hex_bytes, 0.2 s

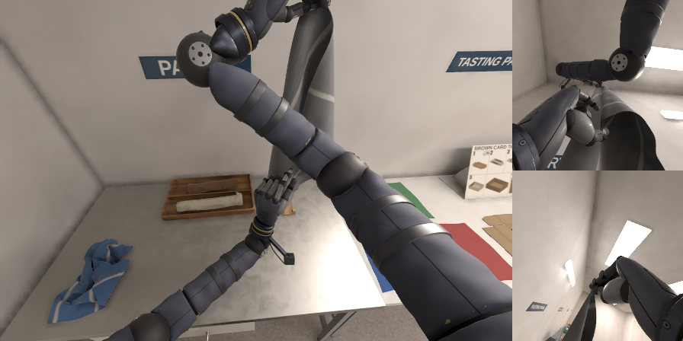R 98 -1 447, 88 18 44, 16 -98 8, 0, tips 13 48 122, 23 51 126, 4 49 125, -13 47 122, -27 49 109. L 91 346 381, 58 -47 67, 31 88 36, 25, tips 15 -19 125, 15 -74 125, 6 -44 75, -10 -40 66, -21 -39 60. Base. Head -6 40. Camera 1650, 0 64 77, 100 0 0

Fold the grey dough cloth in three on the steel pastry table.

800800800800800800FFF8008008008008008008008008008008008008008008007EF7D3832815822802BDD800800800800800800800800800800800800800800800800800800800800
